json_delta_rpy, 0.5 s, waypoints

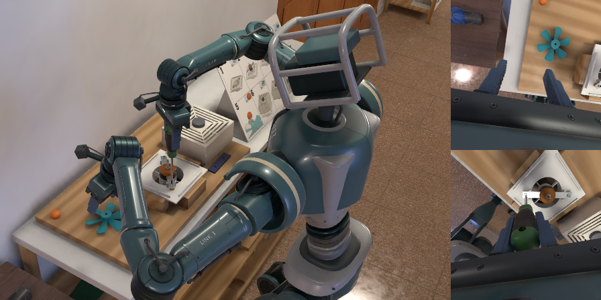R 392 111 245, 0 0 -100, 90 -43 0, 31. L 390 375 226, 37 2 -93, 6 -100 0, 60. Base. Camera -382 1054 1220, 42 -65 -63, -81 -58 6

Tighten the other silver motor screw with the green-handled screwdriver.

{"right": {"position": {"x": 1.8, "y": -0.1, "z": -3.4}, "rotation": {"roll": 0.1, "pitch": 0.5, "yaw": 55.9}, "grip": 0.23}, "left": {"position": {"x": 0.0, "y": -0.2, "z": 0.1}}, "base": {"forward": -0.1, "left": 0.1, "turn_left": 0.0}}
